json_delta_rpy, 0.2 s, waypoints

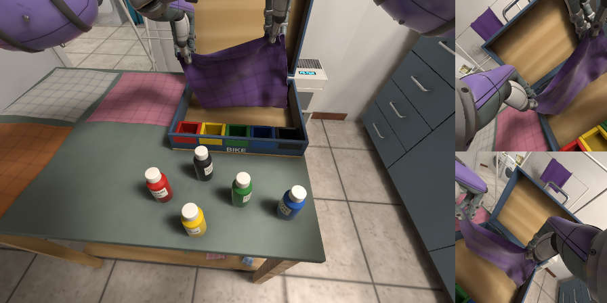R 642 -45 224, 16 5 -99, 95 27 17, 0, tips 15 37 126, 20 52 126, 4 51 126, -13 47 122. L 621 132 182, 13 -2 -99, -99 10 -13, 0, tips 15 -36 125, 21 -51 126, 5 -50 125, -12 -47 121. Base. Head 5 52. Camera 190 7 392, 61 5 -79, 9 -100 0

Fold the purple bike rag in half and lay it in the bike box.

{"right": {"position": {"x": -10.5, "y": -0.2, "z": -1.9}, "thumb": {"thumb_x": 2.4, "thumb_y": 22.4, "thumb_z": -8.1}, "index": {"index_x": -0.5, "index_y": -14.4, "index_z": -5.1}, "middle": {"middle_x": 0.7, "middle_y": -6.4, "middle_z": -3.2}, "ring": {"ring_x": 0.0, "ring_y": -0.1, "ring_z": 0.0}}, "left": {"position": {"x": -4.2, "y": 0.0, "z": -1.9}, "rotation": {"roll": 0.0, "pitch": 0.3, "yaw": 0.0}, "grip": 0.01, "thumb": {"thumb_x": 1.2, "thumb_y": -21.0, "thumb_z": -8.0}, "index": {"index_x": -1.1, "index_y": 13.2, "index_z": -5.2}, "middle": {"middle_x": 0.3, "middle_y": 5.0, "middle_z": -2.3}, "ring": {"ring_x": 0.1, "ring_y": -0.7, "ring_z": -0.1}}, "base": {"forward": 0.1, "left": -0.3, "turn_left": 0.0}, "head": {"pan": 0.1, "tilt": 0.0}}
